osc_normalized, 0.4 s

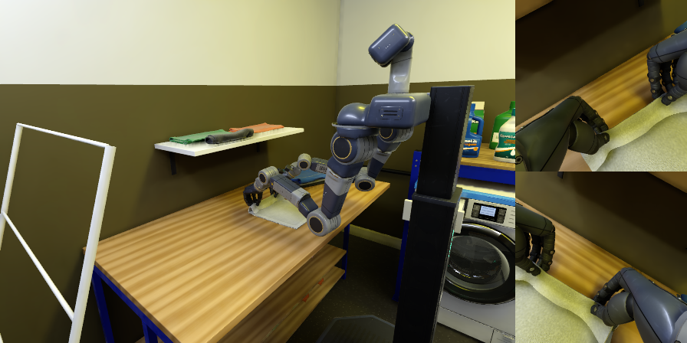R 599 -69 845, 14 22 -97, 99 7 15, 3, tips 18 34 125, 21 52 126, 6 52 127, -13 47 122, -28 49 110. L 599 72 843, 14 -22 -97, -99 7 -15, 0, tips 15 -37 125, 19 -53 126, 4 -51 126, -13 -47 122, -28 -49 109. Base. Camera -224 986 1354, 64 -72 -28, -75 -66 -3

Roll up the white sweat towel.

[-0.089, 0.002, 0.075, 0.018, -0.187, -0.051, 1.00, 0.000, 0.000, 0.000, 0.000, 0.000, 0.000, 0.000, 0.000, 0.000, 0.000, 0.000, 0.000, 0.000, 0.000, 0.000, -0.091, 0.001, 0.074, -0.028, -0.172, 0.052, 1.00, 0.000, 0.000, 0.000, 0.000, 0.000, 0.000, 0.000, 0.000, 0.000, 0.000, 0.000, 0.000, 0.000, 0.000, 0.000, 0.000, 0.000, 0.000]
